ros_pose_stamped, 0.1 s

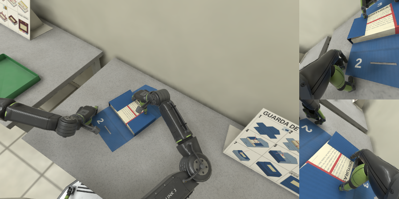R 562 -223 43, -1 -2 -100, 67 74 -2, 64, tips 15 -7 124, 14 101 125, 6 44 74, -10 40 66, -22 39 60. L 457 3 -1, 10 -1 -100, -99 11 -10, 29, tips 14 -16 107, 16 -77 108, 6 -44 75, -10 -40 66, -21 -39 60. Base. Camera 144 -224 751, 55 -6 -83, 11 -98 14
right_pose: {position: {x: 0.5617, y: -0.2225, z: 0.0427}, orientation: {x: 0.359, y: 0.933, z: -0.009, w: 0.000}}
right_gripper: {position: 0.0644}
right_thumb: {thumb_x: 0.0145, thumb_y: -0.0069, thumb_z: 0.1237}
right_index: {index_x: 0.0145, index_y: 0.1014, index_z: 0.1247}
right_middle: {middle_x: 0.0062, middle_y: 0.0436, middle_z: 0.0742}
right_ring: {ring_x: -0.0098, ring_y: 0.0401, ring_z: 0.0662}
right_little: {little_x: -0.0217, little_y: 0.0394, little_z: 0.0597}
left_pose: {position: {x: 0.4574, y: 0.0030, z: -0.0010}, orientation: {x: -0.666, y: 0.744, z: -0.037, w: 0.031}}
left_gripper: {position: 0.0291}
left_thumb: {thumb_x: 0.0144, thumb_y: -0.0161, thumb_z: 0.1069}
left_index: {index_x: 0.0160, index_y: -0.0769, index_z: 0.1076}
left_middle: {middle_x: 0.0062, middle_y: -0.0435, middle_z: 0.0745}
left_ring: {ring_x: -0.0096, ring_y: -0.0404, ring_z: 0.0659}
left_little: {little_x: -0.0215, little_y: -0.0394, little_z: 0.0598}
base: {forward: 0.0000, left: 0.0000, turn_left: 0.000}

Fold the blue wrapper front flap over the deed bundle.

right_pose: {position: {x: 0.5614, y: -0.2242, z: 0.0336}, orientation: {x: 0.359, y: 0.933, z: -0.012, w: -0.003}}
right_gripper: {position: 0.0492}
right_thumb: {thumb_x: 0.0140, thumb_y: -0.0026, thumb_z: 0.1252}
right_index: {index_x: 0.0144, index_y: 0.0979, index_z: 0.1257}
right_middle: {middle_x: 0.0063, middle_y: 0.0436, middle_z: 0.0743}
right_ring: {ring_x: -0.0104, ring_y: 0.0402, ring_z: 0.0664}
right_little: {little_x: -0.0215, little_y: 0.0394, little_z: 0.0598}
left_pose: {position: {x: 0.4599, y: 0.0022, z: -0.0027}, orientation: {x: -0.667, y: 0.743, z: -0.038, w: 0.032}}
left_gripper: {position: 0.0271}
left_thumb: {thumb_x: 0.0179, thumb_y: -0.0177, thumb_z: 0.1068}
left_index: {index_x: 0.0159, index_y: -0.0767, index_z: 0.1076}
left_middle: {middle_x: 0.0062, middle_y: -0.0436, middle_z: 0.0741}
left_little: {little_x: -0.0213, little_y: -0.0394, little_z: 0.0599}
base: {forward: 0.0001, left: -0.0001, turn_left: 0.000}
